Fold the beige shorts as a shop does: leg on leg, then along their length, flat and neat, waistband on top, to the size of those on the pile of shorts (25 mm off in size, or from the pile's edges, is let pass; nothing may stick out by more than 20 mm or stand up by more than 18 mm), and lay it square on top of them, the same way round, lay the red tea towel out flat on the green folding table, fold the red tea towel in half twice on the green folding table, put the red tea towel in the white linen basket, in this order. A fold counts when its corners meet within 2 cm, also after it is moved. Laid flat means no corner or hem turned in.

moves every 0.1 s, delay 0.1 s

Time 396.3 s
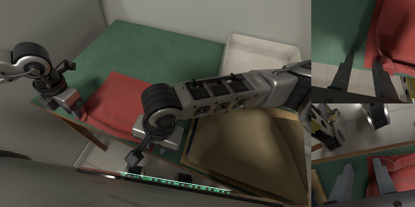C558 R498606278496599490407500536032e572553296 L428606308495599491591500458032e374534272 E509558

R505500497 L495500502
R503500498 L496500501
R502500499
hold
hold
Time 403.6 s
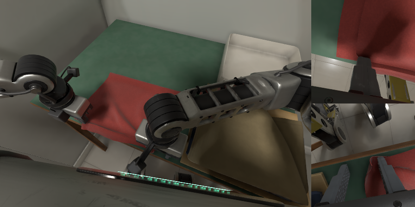C558 R500606277497600496408499539047e572553296 L439606302500600500595500467000e374536273 E509558

L500500500
hold
hold
L500501500
L500502500
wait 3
L500502500
hold
hold
R501499500
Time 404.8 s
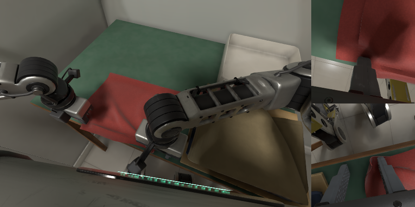C558 R500606277497600496408499539047e572553296 L439607302500600500595500467000e374536273 E509558

R501495500
R500493500
R499491500
R498492501 L499502501
R497494501 L497502502
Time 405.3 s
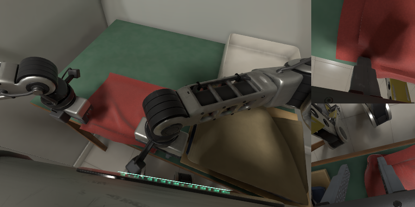C558 R500603277498600495408500539046e571552296 L439607302500600500595500467000e374536273 E509558

R496496502 L494502503
R495497503 L492502504
R494498503 L492502504
R493500503 L491502505
R492500503 L491502505
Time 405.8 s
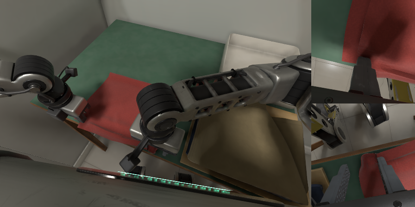C558 R498601278498600495408500539046e569551298 L436607303500600500594500467000e373535272 E509558

R492500503 L491502505
R493500503 L491502505
R495500503 L492502504
R496500502 L493502503
R496500502 L495502503
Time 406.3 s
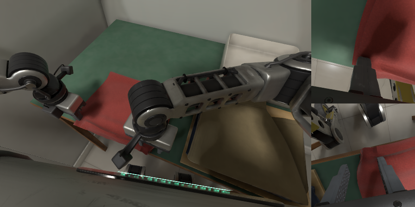C558 R494601279498600495408500540046e565551298 L432607305500600500594500467000e372533270 E509558

L496502502
hold
hold
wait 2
R502498507501500500496 L498494501
R504496514 L499487501
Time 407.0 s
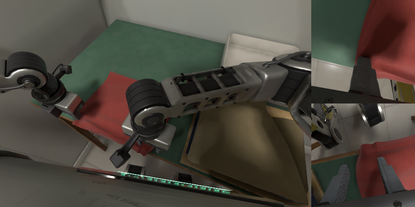C558 R493601280498600495408500539046e565551298 L432607306500600500594500467000e372533269 E509558

R505495519501500499495 L503486505500501500500
R506495522502500499500 L506488510
R508495525502500499494 L512490520500501500500
R509495527502500499500 L517492528500502500500e513510530
R509497529502500499494 L521494533500502500500e516511534
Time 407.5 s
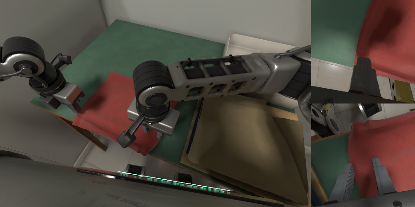C558 R497599290499600498408500539031e569547299 L434600310500600500594500466000e374534273 E509558

R510499531 L521496535
R510501531501500500494 L520500534500501500500
R510502532 L519501533
R510503530500500500494 L518502531
R510504528 L516503529
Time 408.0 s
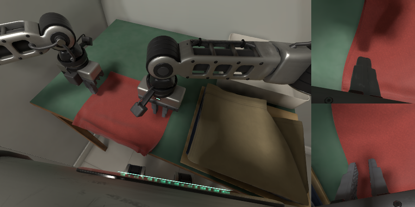C558 R502598307500600500408500539019e574544298 L445599328500600500593500464000e384540290 E509558

R509505524500500500496 L514504526
R507505520 L512505521
R504507516501500500497 L510508516
R503509512 L507509512
R502506506 L504506507
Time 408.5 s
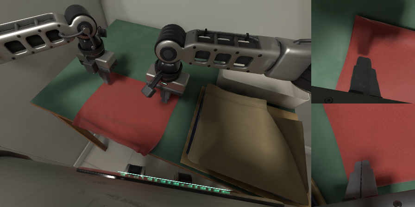C558 R506601319500600500408500539000e575543298 L453601341500600500593500464000e394544300 E509558

L501502502
R500500500
hold
R500501500 L500501500
R500503500 L500503500
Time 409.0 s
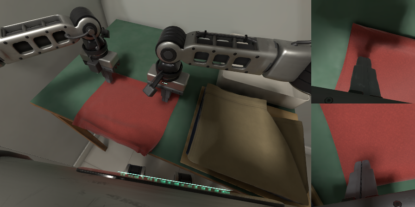C558 R507602321500600500408500539000e575544298 L454603343500600500593500464000e395545301 E509558

R500506500 L500506500
R499508500 L500508500
R500508500 L500507500
L500504500
hold
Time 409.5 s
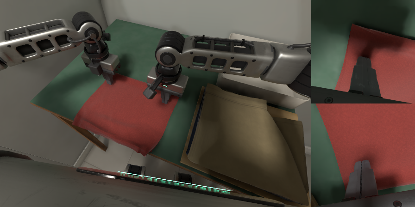C558 R507605321500600500408500539000e575546298 L454606343500600500593500464000e396546300 E509558

hold
R499501500 L500501500
R499503500 L500502500
L500502500
hold
hold
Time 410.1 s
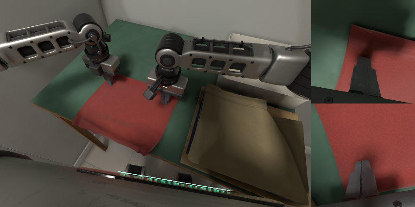C558 R507606321500600500408500539000e575546298 L454607343500600500593500464000e396546300 E509558

R500501500 L500501500
L500502500
hold
hold
R500502500
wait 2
R502502502 L501502503
R503502506 L502502506
R504502509 L504502509
R505502511 L505502511
R505502512 L505501511
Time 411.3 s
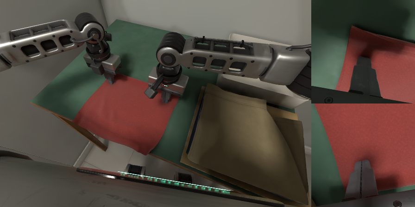C558 R507606322500600500408500539000e575546298 L454607345500600500593500464000e397546302 E509558

R505502512 L504501511
R505502511 L504502510
R504502509 L503502508
R503502506 L502501505
hold
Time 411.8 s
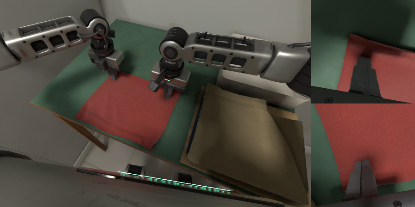C558 R509606327500600500408500539000e575545298 L456607350500600500593500464000e401547305 E509558

hold
hold
R502502504 L501502503
R503502506 L502502506
R504502509 L503502508
R505502510 L504502509
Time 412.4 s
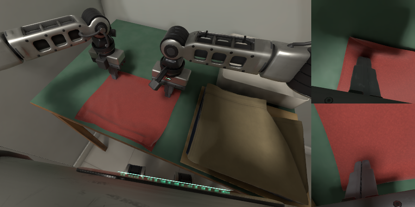C558 R510606329500600500408500539000e575545298 L457607351500600500593500464000e402547305 E509558

R505502509 L504502508
R504502508 L503502507
hold
hold
hold
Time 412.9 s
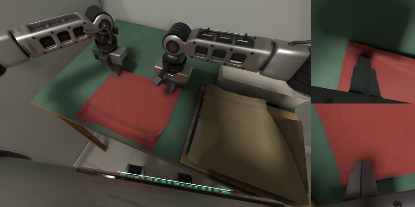C558 R512606332500600500408500539000e575545298 L458607355500600500593500464000e405547307 E509558

R501493501 L500493501
R500484500 L500485500
R498483495 L498483496
R496487489 L496486491
R493490481 L491489483
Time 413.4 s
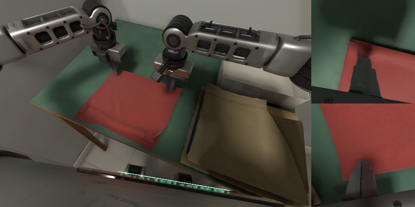C558 R511601331500600500408500539000e575543298 L458602354500600500593500464000e403545307 E509558

R490490473e501495501 L486491474
R487492464 L482493465
R485494458 L480494460
R485496456 L479497459
R485498458 L479499460
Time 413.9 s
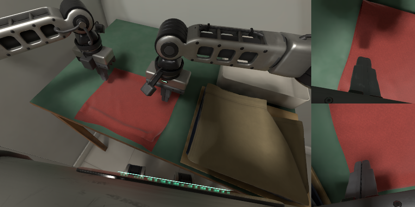C558 R505597315500600501408500539000e576542298 L450597339500600501593500464000e391542297 E509558

R485501459 L480501461
R486502460 L481502463
R487504463 L482504465
R488505467 L484505468
R489506472 L487507473
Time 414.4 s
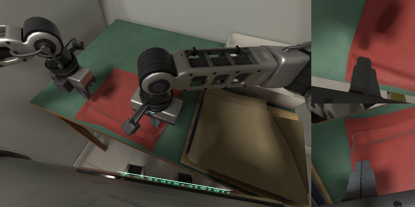C558 R498597293500600501408500539000e569545299 L439597318500600501593500464000e378536281 E509558

R491508476 L490508479
R493511483 L493511485
R495513489 L495513489
R498509495 L497509494
hold
